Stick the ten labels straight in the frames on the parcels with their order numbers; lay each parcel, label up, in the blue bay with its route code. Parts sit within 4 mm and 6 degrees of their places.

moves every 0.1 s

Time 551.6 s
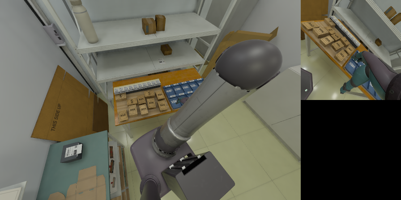C556 R559664343500600500452500588096t515488623i521606624m504606625r487607622l472604602e548533295

hold
B504501494
B512505480
B524509462
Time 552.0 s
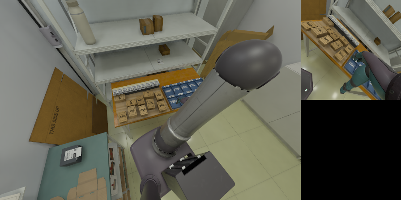C556 R558664343500600500452500588096t515488623i521606624m504606625r487607622l472604602e548533295

B533512448
B537512442
B534512445
B526509457
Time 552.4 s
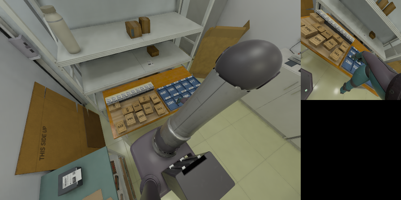C556 R559664343500600500452500588096t515488623i521606624m504606625r487607622l472604602e550533293

B515505475
hold
hold
hold
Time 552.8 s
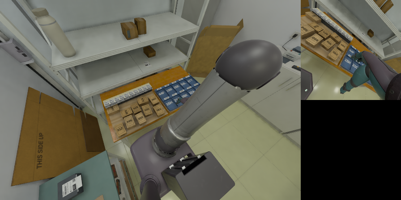C556 R559664343500600500452500588096t515488623i521606624m504606625r487607622l472604602e548533295

hold
hold
hold
hold
hold
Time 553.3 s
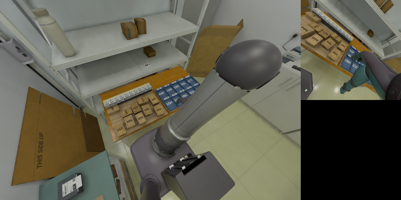C556 R559664343500600500452500588096t515488623i521606624m504606625r487607622l472604602e548533295

R500502500
R500507500e500507500
R500515500e499516500
R500524499e500524500
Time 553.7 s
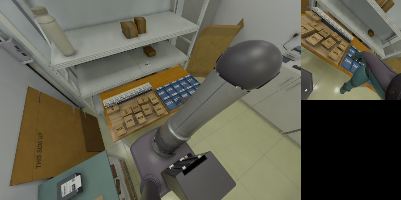C556 R559665343500600500452500588096t515488623i521606624m504606625r487607622l472604602e548533295

R499531499e504529502
R499532499e505530502
R500531500e504529502
R500527500e501527500
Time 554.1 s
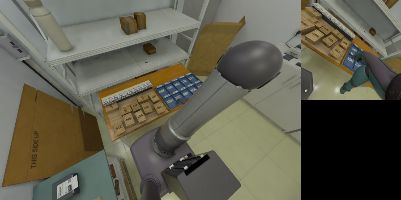C556 R559666343500600500452500588096t515488623i521606624m504606625r487607622l472604602e550533295

R500526500e500526500
R499526500e500526500
R499526500e499526500
R499523500e496525498
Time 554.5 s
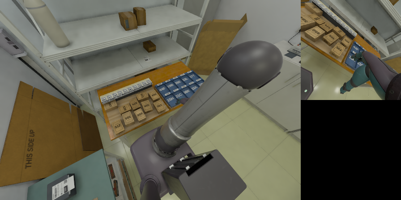C556 R559666343500600500452500588096t515488623i521606624m504606625r487607622l472604602e550534296

R500517500e492521496
R500509499
hold
hold
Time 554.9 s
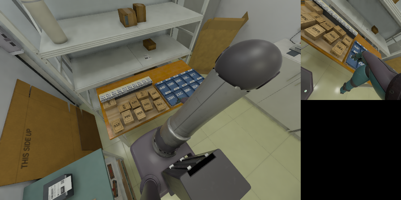C556 R559664343500600500452500588096t515488623i521606624m504606625r487607622l472604602e548533294

hold
hold
Ri499500500m500490500r500497501
Ri497500500m500466493r500476499l501488505
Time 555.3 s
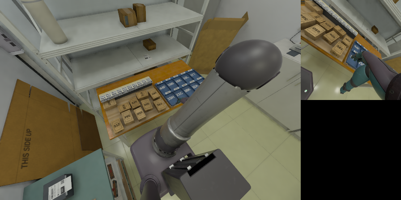C556 R559664343500600500452500588096t515488623i521606624m504600625r487605622l472604602e548533295

Ri495500500m501445471r501442481l504457504
Ri495500500m502451457r502440455l507437480
Rm501474462r503463450l506450456
Rl503478458
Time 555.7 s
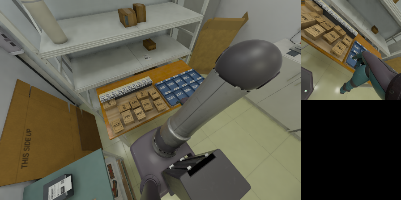C556 R559664343500600500452500588072t515488623i515605624m506544581r490540575l479537575e548533295

Rm501497492r501499489l500498477
Rm501499495r500500498l500501492
R499500501t500503501i500495502r500500496l500501496
R486503511t500505502
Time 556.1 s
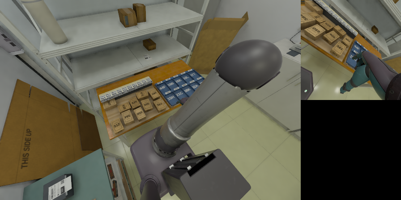C556 R558664343500600500452500588069t515489623i515603625m507543575r490540568l478539560e548533295

R468507524500501500500t500504501
R453510535500502500500i500496501m500500499
R447511540t500507502i500491502m500500498r500501498l501500499
R446511541500502500500t500501500i500501500m499500500r500500499l501500500
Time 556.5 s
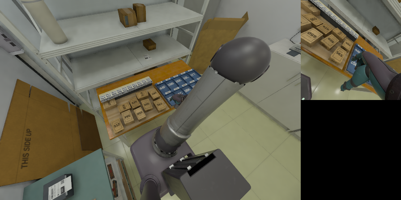C556 R544668354500600499454501589059t515495625i515595627m507543574r490540566l479539559e548534300

R446511541501502500500
R445511541501503500500m500500501r500500501
R445512540
R445511540500502500500
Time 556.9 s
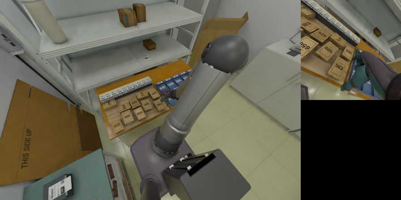C556 R526672368500600500456500590063t515493624i515600626m506543574r490540566l479539560e547538311

R445511540500502500500
R446511541
R446511541501503500500
R446511541
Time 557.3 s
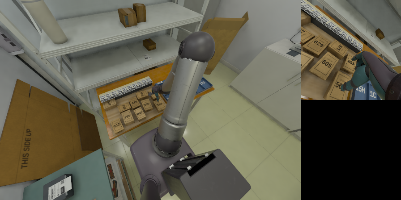C556 R508676382500600499458501591063t515493624i515600626m506543574r490540566l479539560e535542325

R446511541501503500500
R446511540
R446511540501502500500
R449515538501502500500
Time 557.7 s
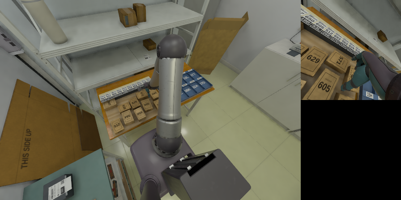C556 R489680396500600499461501592063t515493624i515600626m506543574r490540566l479539560e518548335

R454521534
R468519524
R483512512
hold
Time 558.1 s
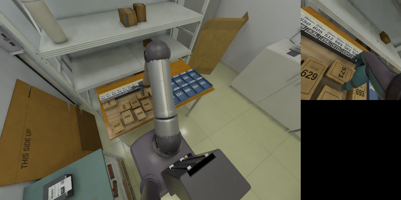C556 R479686403500600500461501592063t515493624i515600626m506543574r490540566l479539560e507555341

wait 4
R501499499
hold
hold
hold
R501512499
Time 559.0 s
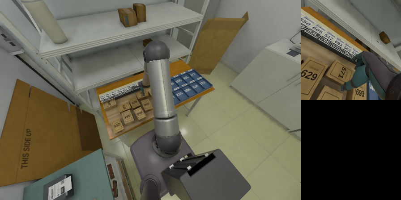C556 R479686403500600500461500592063t515493624i515600626m506543574r490540566l479539560e506556341

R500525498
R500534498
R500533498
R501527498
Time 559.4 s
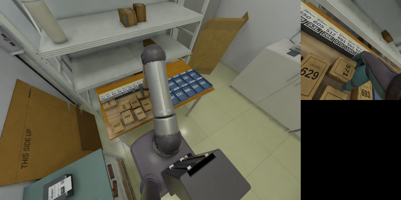C556 R479695403500600500461500592063t515493624i515600626m506543574r490540566l479539560e503562346

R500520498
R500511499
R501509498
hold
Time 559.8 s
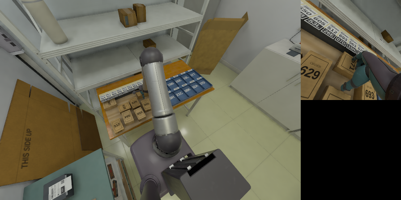C556 R478698404499600502461498592063t515493624i514600625m506543574r490540566l479539560e501566348

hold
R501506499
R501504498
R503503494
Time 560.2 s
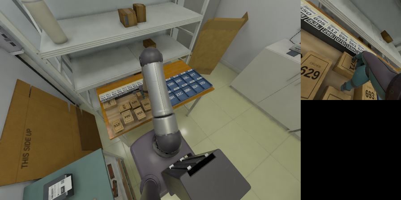C556 R478698404499600503461497592063t515493624i514600625m506543574r490540566l479539560e500566348

R505504489
R506503484i502499500
R507503482i502497500
R506503483i502494501
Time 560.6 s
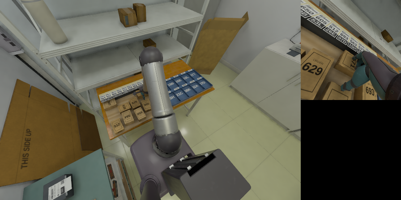C556 R480698400499600502461498592065t515493624i515604624m506543574r490540566l479539560e501564347

R505501487i501494501
R503493493i501496500
R502485500497499499500i500497500
R499483514498497499500i500500499
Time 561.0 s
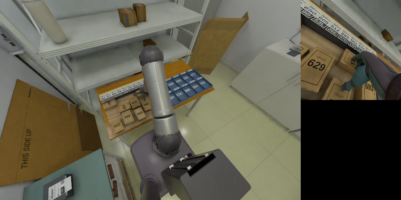C556 R481697397500600501461499592062t515493624i516597626m506543574r490540566l479539560e502562345

R497486526499496500500i499504498
R498492524
R499496514
Ri500504499
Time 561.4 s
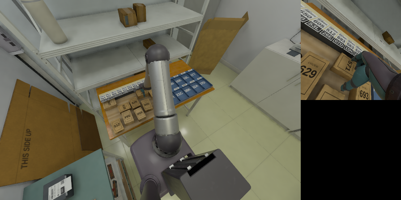C556 R480693405500600500458500591062t515493624i515597626m506543574r490540566l479539560e507562346

hold
hold
hold
R493488484500492500500
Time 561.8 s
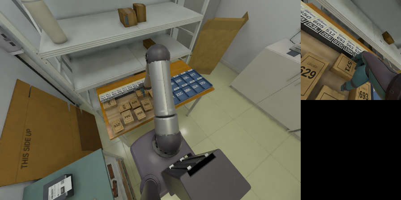C556 R480693405500600500458500591063t515493624i515599626m506543574r490540566l479539560e508562346

R486478469500484500500
R481472458500478500500
R480475455500476500500
R482484460500476500500
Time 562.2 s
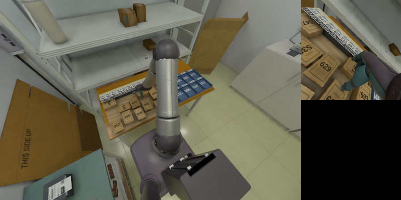C556 R474685392500600500438500578063t515493624i515599626m506543574r490540566l479539560e515555342

R484491466500475500500
R486497469500475500500
R486500469499475501500
R486501468499475501500
